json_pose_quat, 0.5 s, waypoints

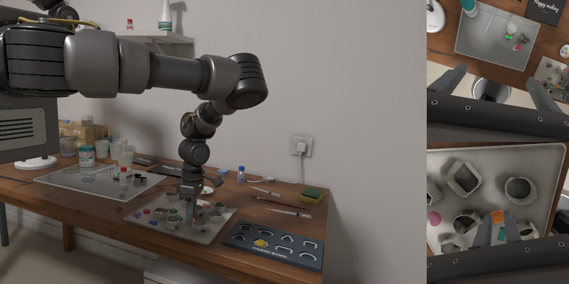R 476 -266 782, 0 0 -100, -94 -34 0, 22. L 425 201 1161, 25 7 -97, 28 -96 0, 110. Base. Camera -191 -743 1209, 83 51 -22, 54 -84 6
{"right": {"position": [0.476, -0.266, 0.782], "rotation": [0.002, -0.820, 0.573, 0.001], "gripper": 0.022}, "left": {"position": [0.425, 0.201, 1.161], "rotation": [0.018, -0.982, -0.140, -0.129], "gripper": 0.110}, "base": [0.000, 0.000, 0.000]}

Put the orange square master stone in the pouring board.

{"right": {"position": [0.478, -0.273, 0.815], "gripper": 0.020}}
